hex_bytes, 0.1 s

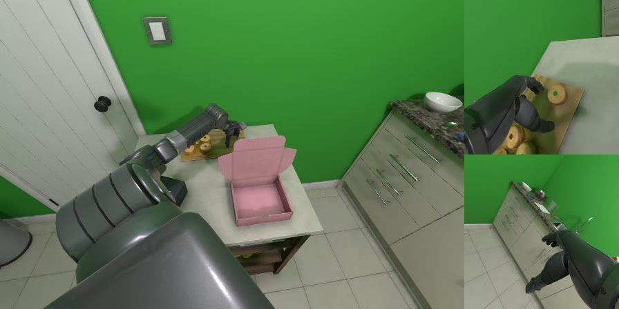R 518 449 -70, 26 94 22, 71 -34 61, 96, tips 15 -12 123, 21 106 124, 4 106 125, -13 107 122, -28 104 102. L -1 588 658, 0 100 -1, -44 -1 -90, 74, tips 15 -2 125, 24 -91 125, 7 -90 125, -10 -40 66, -21 -40 59. Base. Head 49 46. Camera 652, 0 72 69, 100 0 0

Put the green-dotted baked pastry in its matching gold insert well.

7FC80480680080080000080080080080080080080080080080080080080080080086C7C47FE8067F97BB3DA800800800800800800800800800800800800800800800800800800800800
